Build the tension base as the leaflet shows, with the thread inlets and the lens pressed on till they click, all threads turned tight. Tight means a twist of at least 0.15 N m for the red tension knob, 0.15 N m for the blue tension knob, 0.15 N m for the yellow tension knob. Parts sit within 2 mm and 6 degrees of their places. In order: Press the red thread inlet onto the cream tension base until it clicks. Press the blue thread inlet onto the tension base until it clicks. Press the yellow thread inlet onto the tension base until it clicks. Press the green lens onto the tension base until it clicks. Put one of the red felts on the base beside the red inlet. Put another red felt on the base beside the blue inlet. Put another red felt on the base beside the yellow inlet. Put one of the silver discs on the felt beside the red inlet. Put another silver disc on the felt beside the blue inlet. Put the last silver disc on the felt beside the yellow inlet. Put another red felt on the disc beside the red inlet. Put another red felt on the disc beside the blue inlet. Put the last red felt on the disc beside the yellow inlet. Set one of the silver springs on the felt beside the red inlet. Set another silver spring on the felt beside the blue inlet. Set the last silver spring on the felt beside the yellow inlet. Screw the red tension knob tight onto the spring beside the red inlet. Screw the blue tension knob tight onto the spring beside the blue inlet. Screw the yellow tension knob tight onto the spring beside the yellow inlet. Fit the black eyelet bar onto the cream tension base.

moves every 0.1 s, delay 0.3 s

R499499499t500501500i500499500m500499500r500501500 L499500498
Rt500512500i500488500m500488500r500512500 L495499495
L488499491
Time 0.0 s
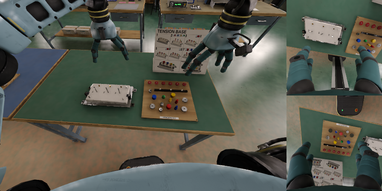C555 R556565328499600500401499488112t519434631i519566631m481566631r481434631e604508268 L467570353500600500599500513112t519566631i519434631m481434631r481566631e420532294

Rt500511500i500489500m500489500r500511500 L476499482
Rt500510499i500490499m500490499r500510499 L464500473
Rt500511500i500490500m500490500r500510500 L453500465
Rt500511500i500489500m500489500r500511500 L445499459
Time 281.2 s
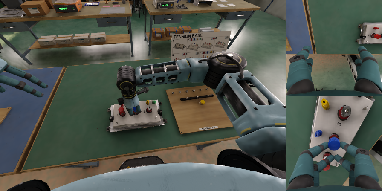C555 R486623317500600500539500408022t518481631i519519631m481507628r481493627e563559316 L401569305500600500599500512112t519566631i519434631m481434631r481566631e374547242

R508500509500566499500t501509498i500485495m500499500r500502500
R508500507500557500500t500510497i500483494m500497499r500504499
R508500505500545500500
R506500502500528500500t500509497i500485494m500499499r500501499
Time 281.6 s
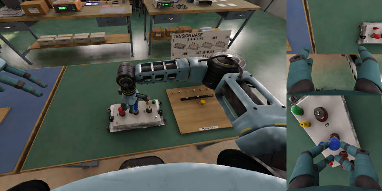C555 R486623321500600500458500409022t518481631i519520631m481507627r481492627e563560316 L401569305500600500599500512112t519566631i519434631m481434631r481566631e374547242

Rt501507498i500487496m500501501r500499500
Rt501506498i499488496m500502501r500498501
Rm500502501r500498501
hold
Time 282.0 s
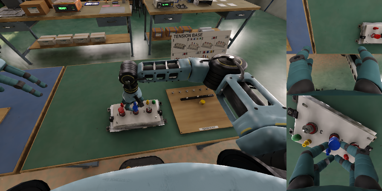C555 R488623323500600500415500448022t518482631i519520631m481507627r481493627e565561315 L401569305500600500599500512112t519566631i519434631m481434631r481566631e374547242

Rt500504499i500491497
R502500499500498500500t500502500i500497499r500501500
R502500499500496500500t500499500i500501500r500499500
R501500498500492500500t500497500i500503500m500503500r500497500
R500500497500486500500t500495500i500504500m500505500r500495500
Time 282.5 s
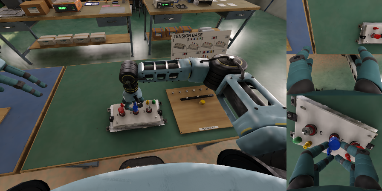C555 R488623323500600500413500451022t519481631i519520631m481509628r481491628e565561315 L401569305500600500599500513112t519566631i519434631m481434631r481566631e374547242

R498499496501474500500t500495500i500504500m500510502r500489502
R496499495501461500500t500497500i500502499m500511502r500489502
R496499493500447500500t500499500i500500499m500509502r500490502
R496499490500438500500i500499500m500506502
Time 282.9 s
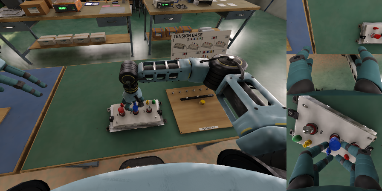C555 R488623323500600500417500444028t519479631i519523631m481511628r481489628e564561315 L401569305500600500599500513112t519566631i519434631m481434631r481566631e374547242

R498499489500432500500m500504501r500496501
R500499488500430500500
R502499488500429500500
R505499488500429500500
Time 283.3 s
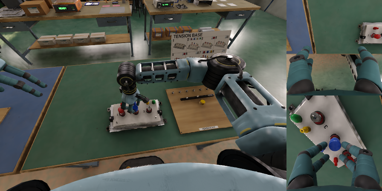C555 R487623321500600500462500408033t519476631i519525631m481521630r481478630e563560316 L401569305500600500599500513112t519566631i519434631m481434631r481566631e374547242

R507499490500429501500
R509500491500430500500
R511500493500430500500e508493500
R512500495500430500500
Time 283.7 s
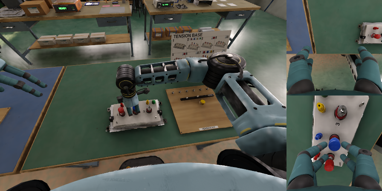C555 R487622317500600500545500411032t519476631i519525631m481524631r481476631e563559316 L401569305500600500599500513112t519566631i519434631m481434631r481566631e374547242

R512499498500429500500
R512499500500429500500
R511499503500429500500
R511499505500429500500
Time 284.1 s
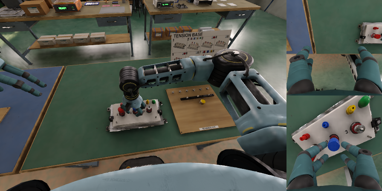C555 R490622315500600501597500476032t519476631i519525631m481524631r481476631e566556316 L401568305500600500599500513112t519566631i519434631m481434631r481566631e374547242

R509499506500429500500
R508500508500429500500
R506500509500430500500
R503500510500430500500e499495500
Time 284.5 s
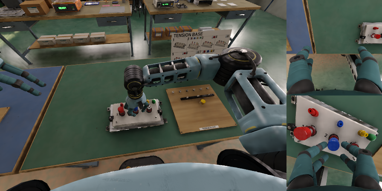C555 R493621316500600500581500559032t519476631i519525631m481524631r481476631e570555315 L401568305500600500599500513112t519566631i519434631m481434631r481566631e374547242

R500500510500429500500
R498499510500429500500
R497500509500429500500
R495499508500431500500
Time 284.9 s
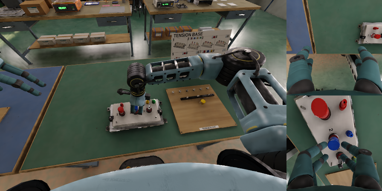C555 R495621319500600500508500600032t519476631i519525631m481524631r481476631e571555315 L401568305500600500599500513112t519566631i519434631m481434631r481566631e374547242

R495500506500441500500
R495499504500454500500
R497499502500473500500
R499499500500487501500
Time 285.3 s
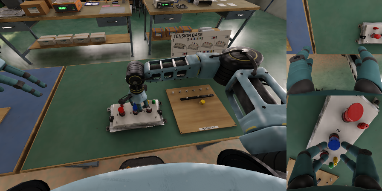C555 R494622323500600500430500571032t519476631i519525631m481524631r481476631e569555315 L401569305500600500599500513112t519566631i519434631m481434631r481566631e374547242

hold
hold
hold
Rt500506500i500494500m500495500r500505500
